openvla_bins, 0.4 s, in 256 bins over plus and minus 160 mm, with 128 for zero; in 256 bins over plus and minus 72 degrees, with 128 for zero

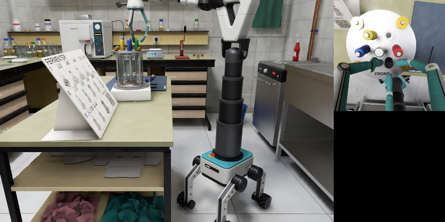R -155 -366 1284, 1 95 30, 43 -28 86, 32, tips 0 -22 200, 19 11 200, -19 11 200. Base. Camera 1157, 0 -95 -30

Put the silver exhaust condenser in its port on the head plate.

110 94 184 128 128 128 58 128 128 128 128 128 128 128 128 128 128 128 128
